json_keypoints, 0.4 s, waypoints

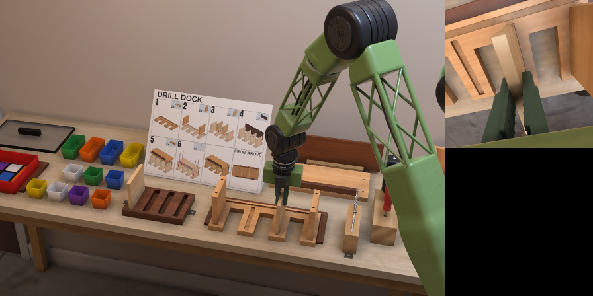R 700 -103 89, -1 0 -100, -83 -56 1, 11. Base. Camera -308 1034 1224, 64 -57 -53, -66 -75 1
{"arm": {"points": [700.8, -103.5, 208.8, 712.5, -94.8, 88.7, 686.9, -112.2, 88.9]}, "base": [0.0, 0.0, 0.000]}

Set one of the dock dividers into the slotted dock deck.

{"arm": {"points": [700.7, -103.6, 208.8, 718.7, -90.5, 88.6, 680.6, -116.4, 88.9]}}
